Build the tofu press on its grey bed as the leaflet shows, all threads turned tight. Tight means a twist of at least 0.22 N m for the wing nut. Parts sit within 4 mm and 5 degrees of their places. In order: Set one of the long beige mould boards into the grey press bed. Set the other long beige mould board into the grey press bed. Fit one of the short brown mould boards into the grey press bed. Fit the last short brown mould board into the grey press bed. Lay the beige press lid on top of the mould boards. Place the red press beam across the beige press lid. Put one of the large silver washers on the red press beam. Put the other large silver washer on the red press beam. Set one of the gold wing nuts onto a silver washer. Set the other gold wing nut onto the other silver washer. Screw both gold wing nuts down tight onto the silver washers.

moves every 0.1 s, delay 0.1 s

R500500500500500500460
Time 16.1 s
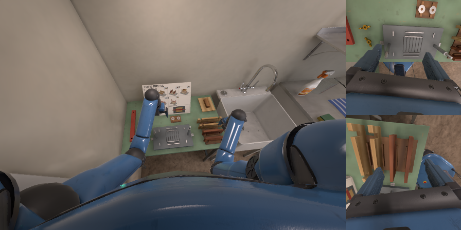C557 R593699338503600507538505408094e557655263 L477675355508599508600492499094e455645277

R502498499502501499460
R504495497504504497460
R507491495506507495500
R509489493508509492460
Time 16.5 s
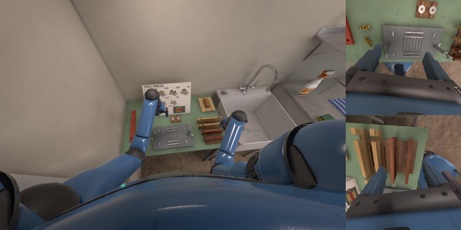C557 R595697337507599512533509406067e556655260 L477675355508599508600492499094e455645277

R511487492508510490473
R512487491506510489500
R512487491505510488500
R512488492503510487500
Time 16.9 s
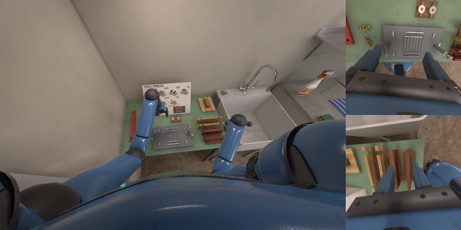C557 R600692334526595519520514403040e552656252 L477675355508599508600492499094e455645277

R512488491501511487500
R511488490499511487500
R510489491498509489500
R508492493498507491500
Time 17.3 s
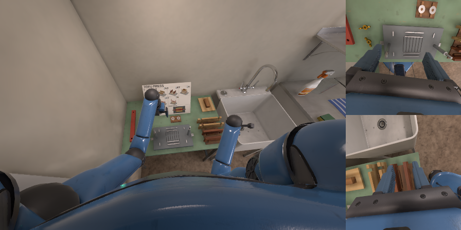C557 R605686329547587513506511401040e551656249 L477675355508599508600492499094e455645277

R505496496499505495500
R501498498499502498500
R500499499
hold
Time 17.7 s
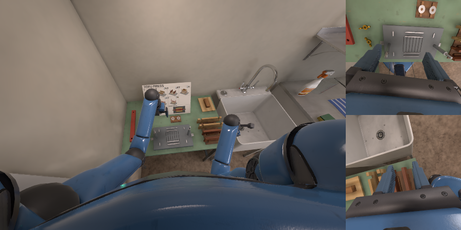C557 R606685328551586510504510401040e551656249 L477675355508599508600492499094e455645277

hold
R500500500 B502498500
B508494499
B515488497
B522482496
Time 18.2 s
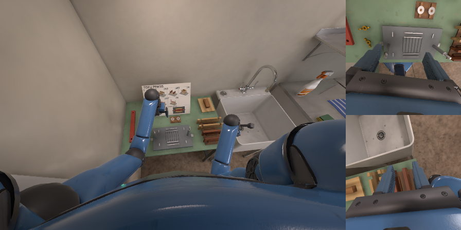C557 R607685329551586511504510401040e552656252 L477675356508599508600492499094e456645279

B528477496
B531475495
B532474495
B530476495
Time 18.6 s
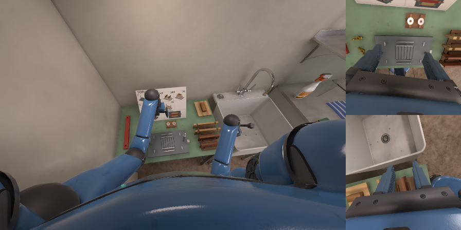C557 R606686328550586510504510401040e550656249 L476676354508599508600492499094e454645276

B527478496
B521483496
B515488497
B508494498
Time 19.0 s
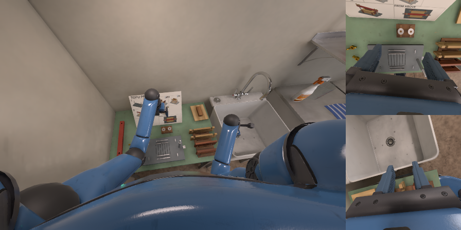C557 R606686328550586510504509401040e550656249 L476676354508599508600492499094e454645276

hold
hold
hold
hold
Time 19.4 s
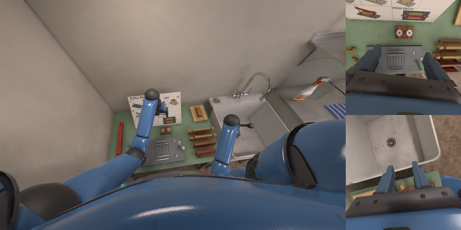C557 R606685329550586510504510401040e551656250 L477675355508599508600492499094e455645278

hold
hold
hold
hold
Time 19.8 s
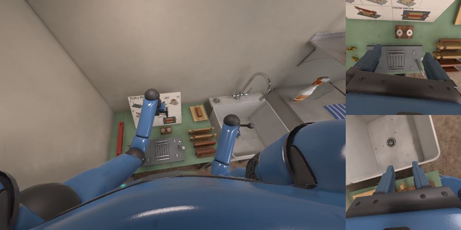C557 R606686328550586510504510401040e550656249 L476676355508599508600492499094e454645277

hold
hold
R500501499 L500502499
R500508500e500508500 L500508500e500508500
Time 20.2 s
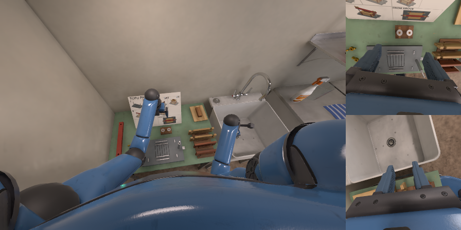C557 R606686329551586510504510401040e551656250 L477676355508599508600492499094e455645277

R500517501e500517500 L500516501e500517500
R500523501e500521500 L500522501e500521500
R500524500e500520499 L500525500e500521499
R500523499e500520499 L500523499e500521499
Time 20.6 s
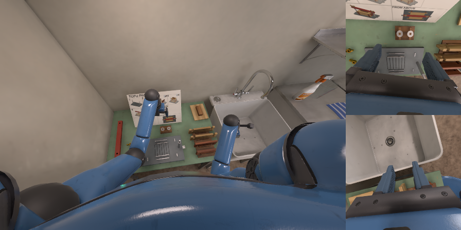C557 R606687328550586510504510401040e551656249 L476677355508599508600492499094e454645277

R500521499e500521500 L500520499e500521500
R500520499e500521500 L500519500e500521500
R500519500e500521500 L500520500e500520500
R500517500e500520501 L500517500e500520501
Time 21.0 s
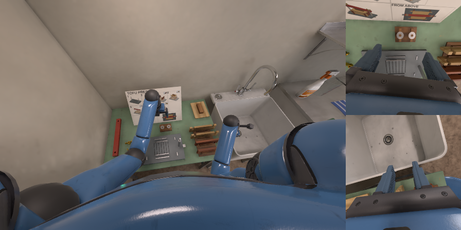C557 R606687328550586510504510401040e551656249 L477677355508599508600492499094e455645277

R500511500e501518502 L500511500e500517502
hold
hold
hold
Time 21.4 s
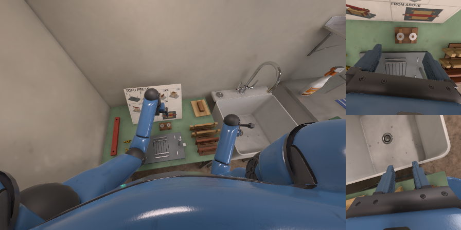C557 R606685328550586510504510401040e551656249 L477675355508599508600492499094e455645277

hold
hold
L507502500500488498460
L514503499500475495460
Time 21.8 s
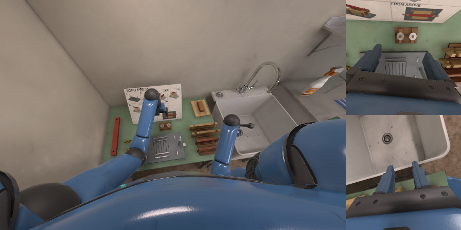C557 R606685328550586510504510401040e551656250 L478676355509599509599491506094e455645277

R500500500 L520504498499465492460
L525505498498456490500
L527505499496453489460
L528505499495452487470
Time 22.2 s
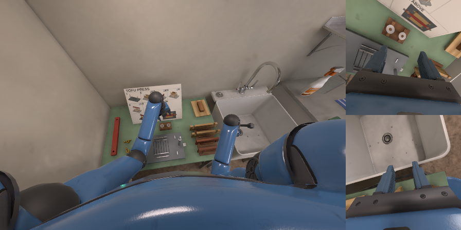C557 R606686329550586510504510401040e551656250 L488678354516598513575480563056e457646275

L527505499494452487500
L527506498492453486500
L527506498491453485500
L527505498490453485500
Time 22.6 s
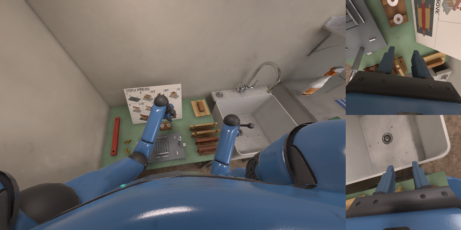C557 R606686328550586510504510401040e551656250 L500680354525595517510480598040e458647272

L527504499488454485500
L527505499486455484500
L527505498485456484500
L527505498483456484500
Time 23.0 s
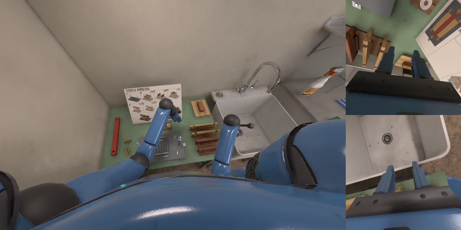C557 R606686328550586510504510401040e551656250 L512683353535592519443505582040e460647271

L527505498482456484500
L527505498481457483500
L527506497479458483500
L526506498478459484500
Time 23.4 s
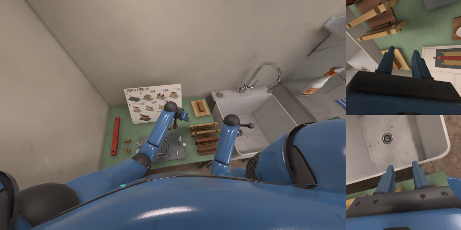C557 R606686328550586510504510401040e551656250 L524685352545587519412540525040e462647271

L526506498476459484500
L526506497474460484500
L526506498473461485500
L526506498472461485500
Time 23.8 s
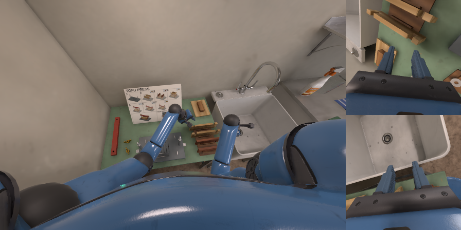C557 R606686328550586510504510401040e551656250 L536688352554582516430555454040e465645272

L526507497471462485500
L525507498470463486500
L525507498468465486500
L524508497468466487500
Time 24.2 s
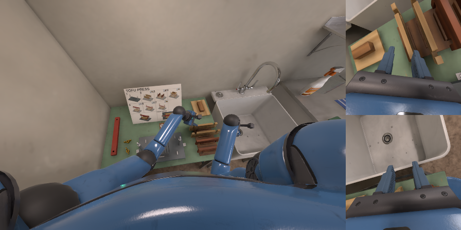C557 R606686328550586510504510401040e551656250 L547691351564576513481531407040e469643275

L519507498472472490500
L514506499479479493500
L508503500488489496500
hold
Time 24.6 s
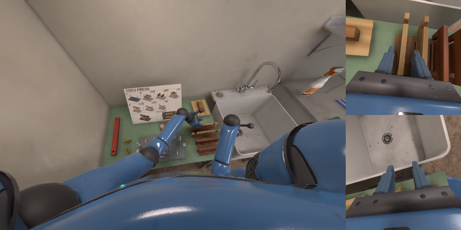C557 R606686328550586510504510401040e551656250 L554694350568572510514500401040e471641278

hold
hold
L504504500501500500500
L508508500
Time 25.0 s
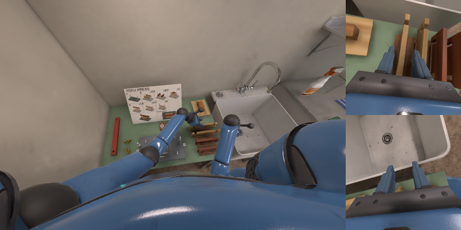C557 R606686328550586510504510401040e551656250 L555695350569572510514500401040e472641278

L512511501
L514513502
L513513502
L510510502
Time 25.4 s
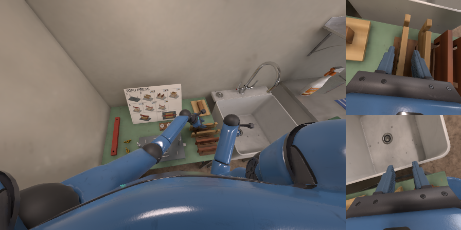C557 R606686328550586510504510401040e551656250 L560700351569572510515500401040e476637282

hold
hold
hold
L500500499500500500460
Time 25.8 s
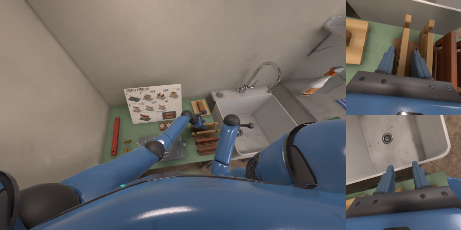C557 R606686328550586510504510401040e551656250 L561702351569572510514500401040e478635283

hold
L500500500
hold
hold
